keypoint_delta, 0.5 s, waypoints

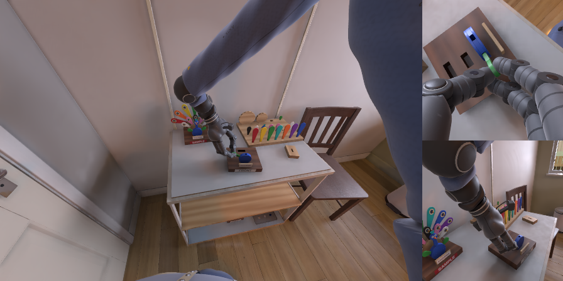R 96 475 463, 50 85 -16, -59 19 -79, 0, tips 0 -8 175, 15 9 178, -15 3 176. Base. Camera 1335, 0 66 75, 100 0 0

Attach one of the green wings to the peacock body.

R505503500503499503497501496t500510495i500485493m500494497 B500500500
